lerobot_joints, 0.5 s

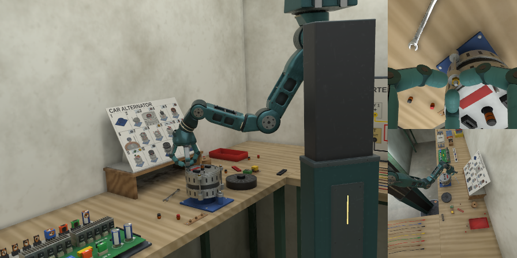R joints -80 24 87 -14 -73 -160, 194 479 134, 0 0 -100, -51 -86 0, 18, tips 0 -15 136, 16 9 137, -16 9 136. Torso joints 821. Base. Camera -1273 675 552, 97 -16 -18, -17 -98 -6
{"j1.pos": -79.5, "j2.pos": 23.6, "j3.pos": 86.9, "j4.pos": -13.5, "j5.pos": -73.0, "j6.pos": -160.2, "grip.pos": 12, "thumb_x.pos": 0.0, "thumb_y.pos": -15.5, "thumb_z.pos": 135.9, "index_x.pos": 16.1, "index_y.pos": 9.3, "index_z.pos": 136.6, "middle_x.pos": -15.5, "middle_y.pos": 9.0, "middle_z.pos": 135.8, "t1.pos": 821.1, "forward.pos": 0.0, "left.pos": 0.0, "turn_left.pos": 0.0}

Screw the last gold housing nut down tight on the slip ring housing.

{"j1.pos": -78.8, "j2.pos": 22.9, "j3.pos": 86.2, "j4.pos": -10.4, "j5.pos": -70.5, "j6.pos": -164.7, "grip.pos": 12, "thumb_x.pos": 0.0, "thumb_y.pos": -16.6, "thumb_z.pos": 136.0, "index_x.pos": 15.5, "index_y.pos": 8.7, "index_z.pos": 136.6, "middle_x.pos": -14.8, "middle_y.pos": 9.0, "middle_z.pos": 136.9, "t1.pos": 821.0, "forward.pos": 0.0, "left.pos": 0.0, "turn_left.pos": 0.0}
